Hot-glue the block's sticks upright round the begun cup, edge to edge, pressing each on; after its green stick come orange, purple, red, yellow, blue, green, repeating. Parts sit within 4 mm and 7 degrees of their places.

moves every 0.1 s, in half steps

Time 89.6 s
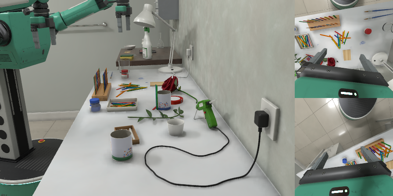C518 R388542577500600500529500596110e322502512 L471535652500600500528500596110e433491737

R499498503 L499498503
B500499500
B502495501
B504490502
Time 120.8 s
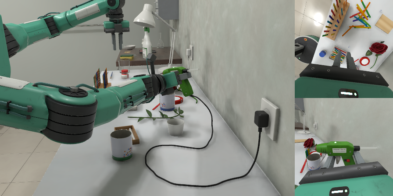C518 R535566511569503572568464436056e462554385 L465551594497600509595501530018e380523612

L433508580499514498500
L435522579497516499500
L441542573497516499500
L451564558497518499500
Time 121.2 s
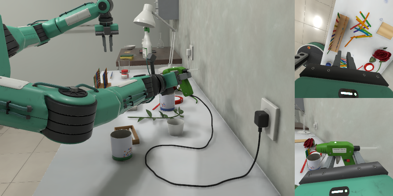C518 R535566510569503572568464436056e462554385 L451557611499600506598500518018e364532613

L462580543497518499500e450532494
L477588525498516501500e465526495
L488586511500514500500
L495564503499510498500
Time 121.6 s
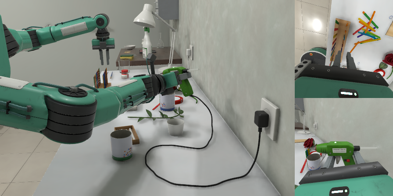C518 R535566511569503572568464436056e462554385 L446576618499600505600500506018e354537612

L497538499499506498500
L498514497
L498502497
hold
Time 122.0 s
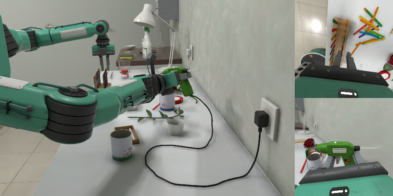C518 R535566511569503572568464436056e462554385 L446581618500600504600500503018e353538612

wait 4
L499496498
hold
hold
L498496497
hold
L497498499
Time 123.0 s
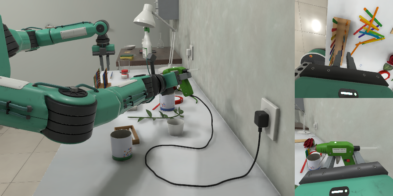C518 R535566511569503572568464436056e462554385 L446581618500600504600500503018e353538612

L493510504
L488524507
L490532506
L494532501
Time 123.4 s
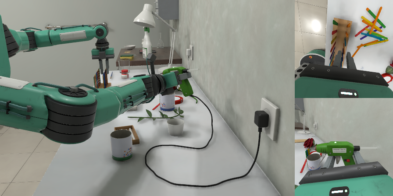C518 R535566511569503572568464436056e462554385 L444587620500600504600500503018e351538611

L497520499
hold
hold
L498496497500498500482
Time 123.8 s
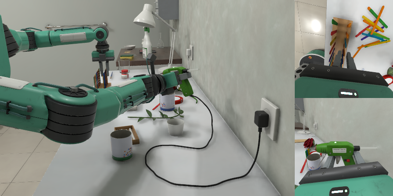C518 R535566511569503572568464436056e462554385 L444589620500600504600500503017e351538611

hold
L499498498500500500500
hold
L497496499
L497492499497500499500
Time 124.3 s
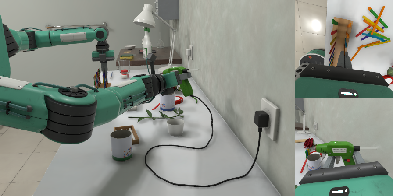C518 R535566510569503572568464436056e462554385 L444589620500600504600500504001e351538611

L498484501495500499500
L498464501e507504500
L497440499e510504501
L498414497500502500500e515496503
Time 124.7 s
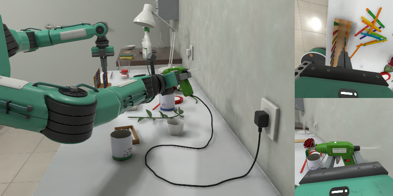C518 R535566511569503572568464436056e462554385 L444581620500600501600500504001e352538611

L498396497500504500500e521492504
L498390497500508500500e531486505
L502396492500512500500e538484506
L521416465500516500500
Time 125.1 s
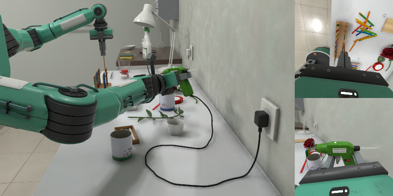C518 R535566510569503572568464436056e462554385 L445559619501600501600499498001e357536612

L541442435501518502500
L553468416501516502500
L557486410500514500500
L557492410497514499500
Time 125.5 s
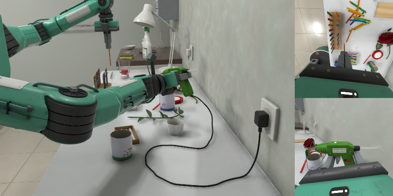C518 R535566510569503572568464436056e462554385 L454551605500600502599500487001e369529613

L558494409497514499500
L559492406500514500500
L559492406500514500500
L559492406499516498500
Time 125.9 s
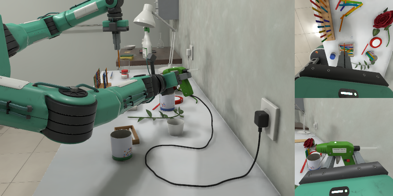C518 R535566511569503572568464436056e462554385 L469550583500600501597500475001e384521611

L558492409499516498500e576458479
L558492409499514498500
L557490407500514500500
L557492407500514500500
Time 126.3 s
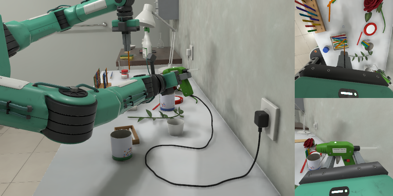C518 R535566511569503572568464436056e462554385 L480549565500600501594500466001e401513606

L560492408499514498500
L557492407499514498500e583468452
L557492407499514498500e584466445
L557490407499514498500
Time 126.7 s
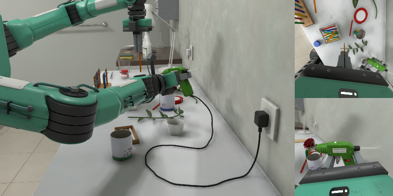C518 R535566511569503572568464436056e462554385 L494548543500600501589500455001e419506595

L557492410500514500500
L553494423500514500500
L546496439499512498500
L534496459499508498500
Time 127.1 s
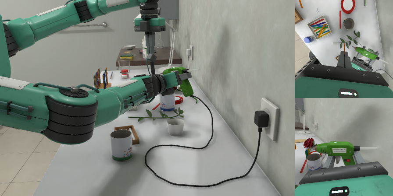C518 R535566510569503572568464436056e462554385 L506547526500600500584500446001e433503583

L525496476
L514496488
hold
hold
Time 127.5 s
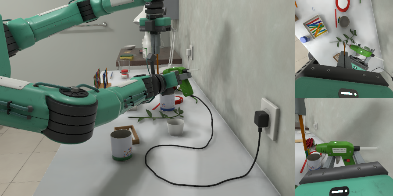C518 R535566511569503572568464436056e462553385 L510547523500600500583500444001e437503580

hold
hold
L497498499500502500500
L499500498
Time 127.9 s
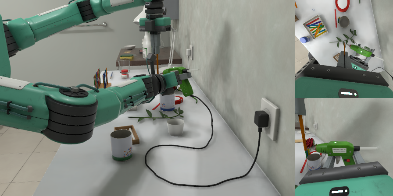C518 R535566510569503572568464436056e462553385 L510547523500600500583500444001e437503580

L503506494e507496492
L507512489
L508510491
L504510495
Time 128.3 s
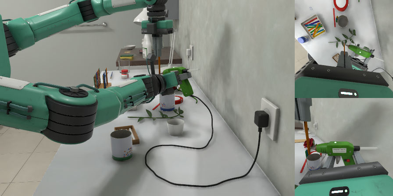C518 R535566510569503572568464436056e462554385 L512549521500600500583500444001e438503578

hold
L496500498
R497496499500500500490
hold
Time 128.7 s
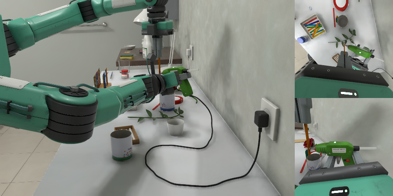C518 R535566511569503572568464436053e462553385 L512550521500600500583500444001e438503578

hold
hold
R496496498501500497503
L499508498
R496498498500500500500 L499518498
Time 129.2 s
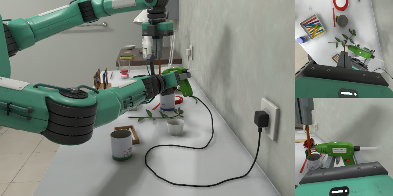C518 R535566511569502572567463436056e462554385 L512552521500600500583500444001e438503578

R499496498 L497526499
L497528499
L498524497
L498518497
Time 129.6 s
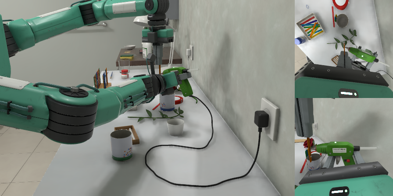C518 R535566511569503572568463436056e462554385 L512558521500600500583500444001e438506579

L496510498
hold
hold
R498498497500500500490
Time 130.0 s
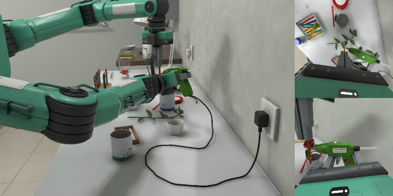C518 R535566511569503572568463436056e462554385 L512559521500600500583500444001e438507579

hold
R497496499
R497496499
R497496499502500499503
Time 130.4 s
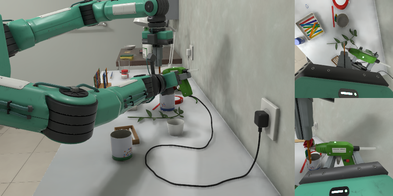C518 R535566511569503572568463436055e462553385 L512559522500600500583500444001e438507579

L499500498
R498496497500500500500 L497504499
R498496497 L486506512500498500500
L474504531500494500500
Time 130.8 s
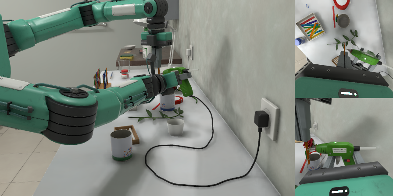C518 R535566510569502572568464436056e462554385 L510560524500600500583500445001e437508580

L474500563500486500500e462506538
L481500587500478500500e455508542
L486518591500470500500e457514538
L489544578500468500500
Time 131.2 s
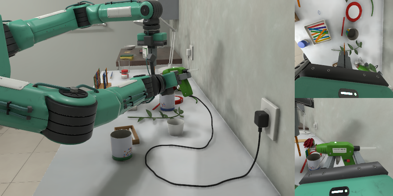C518 R535566511569502572568464436056e462554385 L507563542500600500592500461001e428510590

L495570544500470500500
L502588515502474499500
L508582498502482499500
L513564495e519520489
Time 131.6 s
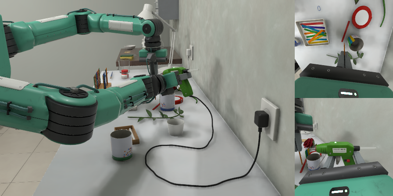C518 R535566510569502572568464436055e462554385 L508581545500600500597500477001e427517592

L513544495500498500500e522510485
L511530496
L505516497
hold
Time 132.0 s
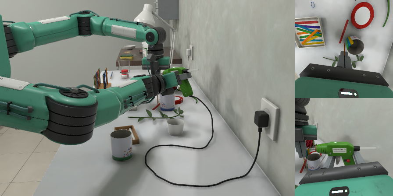C518 R535566510569502572568464436055e462554385 L510587545500600500597500477001e429519590

hold
hold
L499496498
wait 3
L503496501500510500500
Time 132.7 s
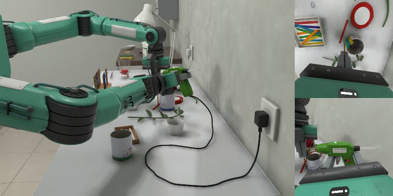C518 R535566510569502572568464436055e462554385 L511587545500600500597500477001e429519590

L508496502500518500500
L509498499501514502500
L506500499500506500500
L500502500500508500500
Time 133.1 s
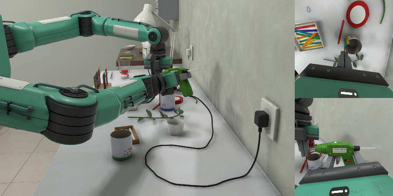C518 R535566510569502572568464436055e462554385 L513587545500600500595500468001e431519589

L498506504500510500500
L498508504500508500500
L499506503
L498506501500496500500
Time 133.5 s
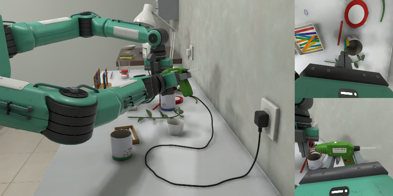C518 R535566511569502572568464436055e462554385 L513589546499600499593500462001e431520589

L500506500500488500500
L500504500500484500500
L502502499502482499500
L502502499502482499500
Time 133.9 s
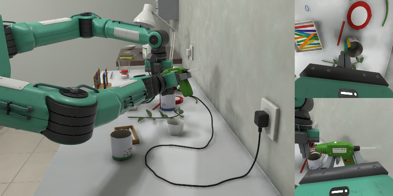C518 R535566510569502572568464436055e462554385 L513591547499600500596501473001e431521589

L501500497500484500500
hold
L499500498500498500529
hold
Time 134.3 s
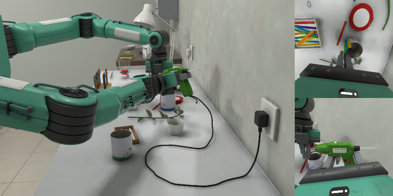C518 R535566510569502572568464436055e462554385 L514591547499600500598501480016e432521589

hold
hold
hold
L499504503499498498500
L502514508501496497500
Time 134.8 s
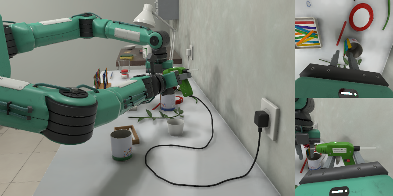C518 R535566510569502572568464436055e462554385 L514592547500600499598500480030e431521589

L503530510502496499500e508506493
L501542506
L500536500500498500500
L497524499
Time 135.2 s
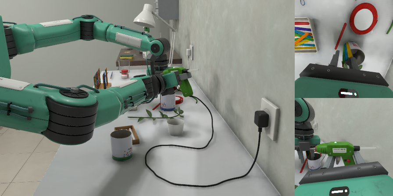C518 R535566510569502572568464436055e462554385 L515600549500600500598500483030e432524588

L497510499
hold
hold
L498496497500500500477
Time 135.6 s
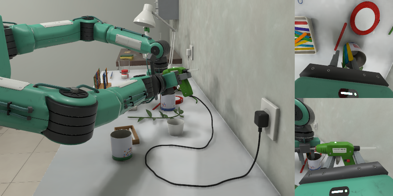C518 R535566510569502572568464436055e462554385 L515601549500600500599500483029e432524588

hold
hold
hold
L497498499500502500500
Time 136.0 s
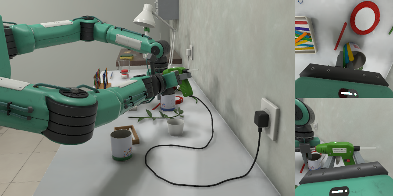C518 R535566510569502572568464436055e462554385 L515601549500600500598500483007e432524588

L498498501500510500497
L498498504502518499500
L498498504502522499500
L497498502500522500500
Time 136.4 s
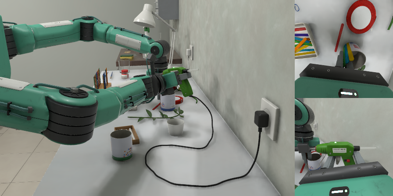C518 R535566510569502572568464436055e462554385 L515601550500600500595500470006e432525589

L497498502500522500500
L498498504500520500500
L497498502500512500500
hold
